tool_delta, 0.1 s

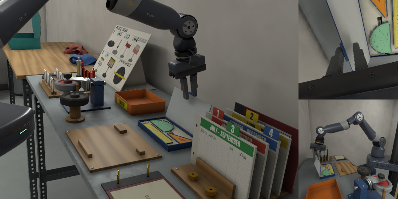R 150 299 996, 20 97 10, -87 22 -44, 21. Base. Camera 426, 2 31 95, 100 -5 0

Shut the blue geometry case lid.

R500538488506499500499 B500500500
